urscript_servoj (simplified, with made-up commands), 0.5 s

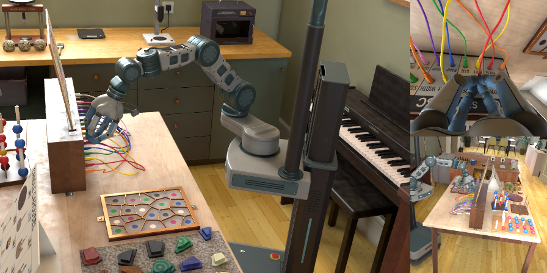R joints 45 -90 35 68 8 48 -41, 617 276 144, 40 26 -88, 12 93 33, 0, tips 0 -10 159, 13 0 159, 0 6 157, -11 0 158. Torso joints 552. Base. Camera 37 1670 925, 12 -88 -45, -98 -17 7
servoj([0.7798, -1.5691, 0.6179, 1.1949, 0.1405, 0.8372, -0.7188])
rq_move(255)
set_thumb([0.000, -0.010, 0.159])
set_index([0.013, 0.000, 0.159])
set_middle([0.000, 0.006, 0.157])
set_ring([-0.011, 0.000, 0.158])
set_torso([0.552])
set_base([0.000, 0.000, 0.0000])

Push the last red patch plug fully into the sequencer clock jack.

servoj([0.7822, -1.5717, 0.6186, 1.1962, 0.1418, 0.8259, -0.7179])
set_thumb([0.000, 0.017, 0.141])
set_index([-0.024, 0.000, 0.132])
set_middle([0.000, -0.026, 0.132])
set_ring([0.026, 0.000, 0.130])
set_base([0.000, 0.000, -0.0001])
